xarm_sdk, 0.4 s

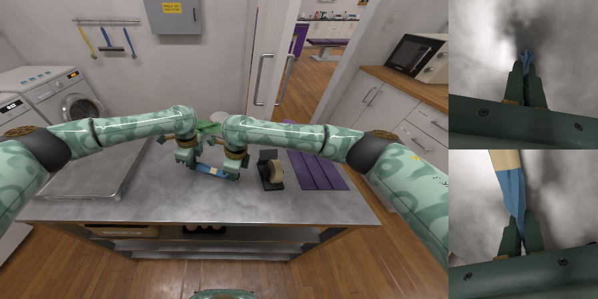R 475 -32 29, 0 1 -100, 96 -29 0, 7. L 524 119 28, -1 0 -100, 96 -26 -1, 4. Base. Head 0 45. Camera 163 0 478, 71 0 -71, 0 -100 0
right.set_servo_cartesian([475.1, -32.2, 28.8, -179.8, -0.5, 73.3])
right.set_gripper_position(55)
left.set_servo_cartesian([523.7, 119.4, 27.8, -179.7, 0.1, 74.7])
left.set_gripper_position(31)
base.move(0.0, 0.0, 0.0)
head.move(0.0, 45.0)

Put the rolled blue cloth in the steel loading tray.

right.set_servo_cartesian([473.3, -29.1, 41.6, -179.7, -0.5, 74.7])
right.set_gripper_position(36)
left.set_servo_cartesian([519.0, 124.0, 40.5, -179.6, 0.1, 75.2])
left.set_gripper_position(12)
head.move(-0.1, 45.0)
